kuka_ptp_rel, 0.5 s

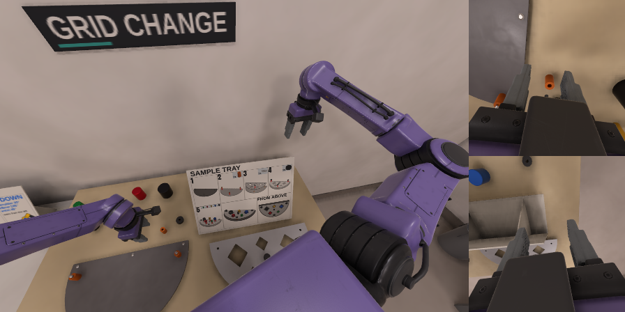R joints 147 87 48 104 -37 -131 77, 426 -474 330, 0 0 -100, -24 -97 0, 58. L joints 112 36 39 112 78 59 -56, 444 184 85, 2 2 -100, 95 -30 1, 46. Torso joints 840. Base. Camera 119 -37 734, 58 -31 -75, -47 -88 0

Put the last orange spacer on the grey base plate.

L: PTP_REL {A1 -4.01, A2 -5.17, A3 2.06, A4 -3.53, A5 -0.16, A6 -0.87, A7 2.18}
